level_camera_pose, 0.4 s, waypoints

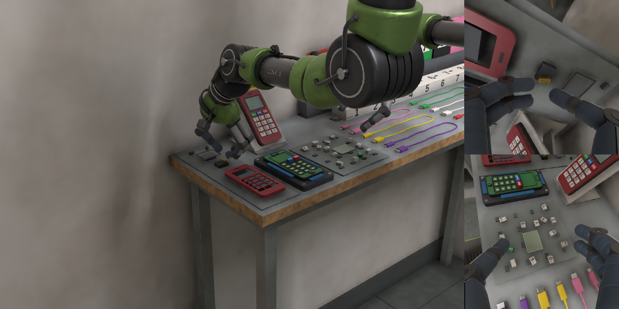R 262 452 1163, -70 69 -15, -36 -18 91, 85, tips 0 -51 146, 12 50 146, -12 50 146. L -28 509 1091, 7 99 15, -85 -2 52, 17, tips 0 17 129, 12 -16 131, -12 -16 131. Base. Camera 534, -1 42 91, 100 3 0
R565613541430569485464482591085t500500500i500500500m500500500 L493627523507599515415498552017t500500500i500500500m500500500 B500500500

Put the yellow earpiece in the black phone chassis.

Ri500500501m500500501 L493629523508598517409500541017i500499500
